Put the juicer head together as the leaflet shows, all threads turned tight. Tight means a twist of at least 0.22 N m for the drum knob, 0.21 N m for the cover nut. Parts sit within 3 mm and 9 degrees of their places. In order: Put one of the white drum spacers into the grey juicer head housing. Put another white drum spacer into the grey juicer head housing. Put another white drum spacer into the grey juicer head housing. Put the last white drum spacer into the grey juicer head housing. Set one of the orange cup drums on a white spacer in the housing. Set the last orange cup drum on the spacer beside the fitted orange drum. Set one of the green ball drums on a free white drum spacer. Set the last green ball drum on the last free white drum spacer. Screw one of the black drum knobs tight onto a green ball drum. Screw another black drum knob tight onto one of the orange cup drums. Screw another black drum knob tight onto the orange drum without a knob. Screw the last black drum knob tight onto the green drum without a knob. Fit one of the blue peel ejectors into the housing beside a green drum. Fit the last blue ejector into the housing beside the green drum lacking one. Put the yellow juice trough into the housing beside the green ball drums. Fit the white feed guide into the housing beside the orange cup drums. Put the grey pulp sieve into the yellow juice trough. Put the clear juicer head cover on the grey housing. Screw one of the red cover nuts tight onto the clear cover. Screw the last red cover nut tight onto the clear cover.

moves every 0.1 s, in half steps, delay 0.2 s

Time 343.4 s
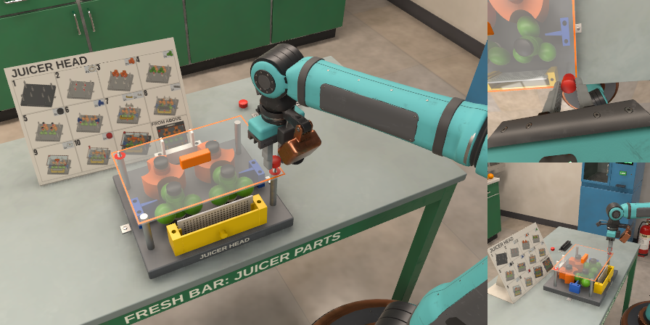C543 R518681445500600499583500556026

R501510498
R501508498500506500500
R501504498500544500500
R502502501500588500500
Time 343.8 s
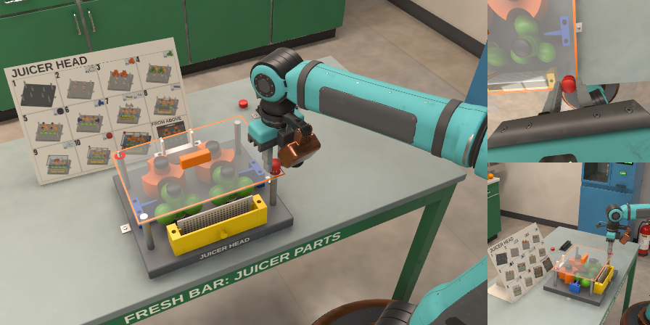C543 R518683444500600499583500556026

R502502501500620500500
R502502501500628500500
R502502500500630500500
R502502500500630498500
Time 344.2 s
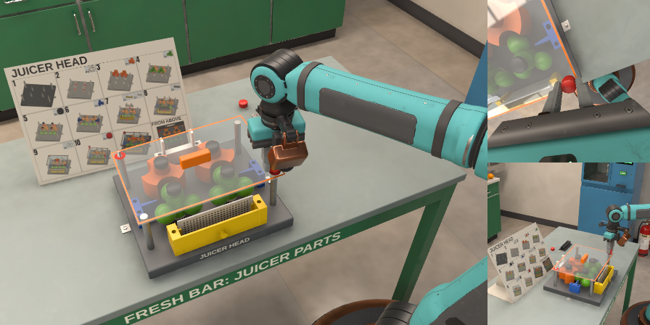C543 R518684444500600499599500516026

R502502500500632498500
R503502501500632500500
R503502500500630500500
R504502501501630498500
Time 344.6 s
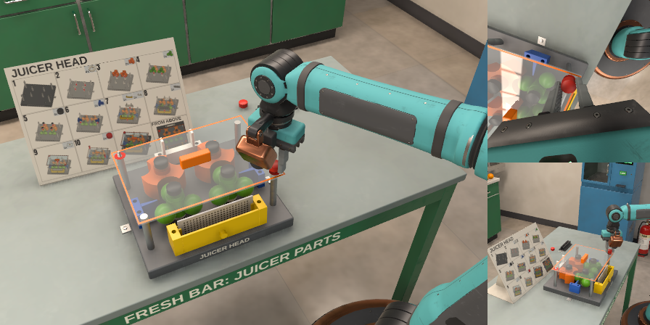C543 R518684444500600499579500439026

R504502500499630497500
R504502499499632497500
R504502498500632498500
R504502500500630500500
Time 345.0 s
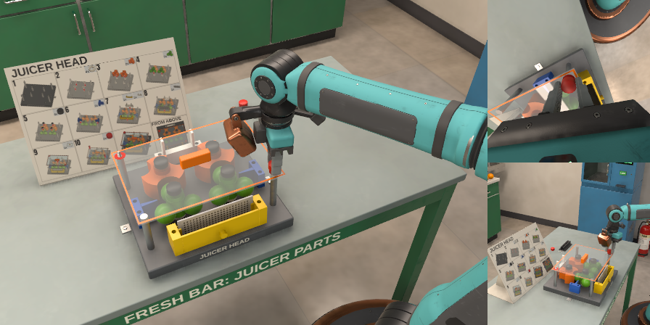C543 R518684444499600500509500400026

R504502499500630500500
R503502498499630498500
R504502499499632499500
R504502498498630499500
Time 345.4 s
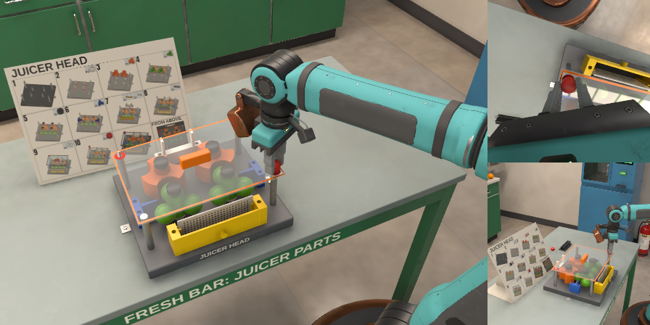C543 R518684445499600500434500425026

R504502497500630500500
R503502497500630498500
R504502496500632498500
R504502497500632498500
